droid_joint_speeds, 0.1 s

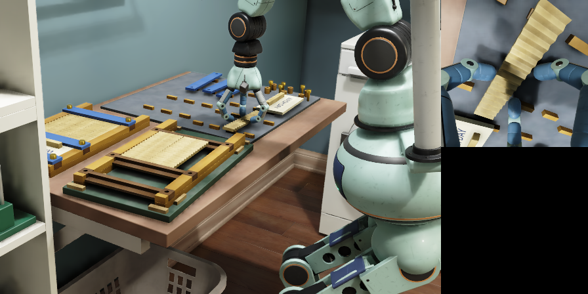R joints 23 17 133 11 21 -9, 292 -139 24, 0 -1 -100, 91 -41 0, 51, tips 0 -33 135, 29 17 135, -29 17 135. Torso joints 186. Base. Camera 148 1351 550, 12 -92 -38, -99 -15 4

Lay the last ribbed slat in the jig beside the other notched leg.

[0.00, 0.02, 0.00, 0.01, -0.02, -0.01, 0.73, 0.000, 0.060, -0.010, -0.049, -0.029, -0.009, 0.050, -0.029, -0.010, 0.000, 0.000, 0.000, 0.00]
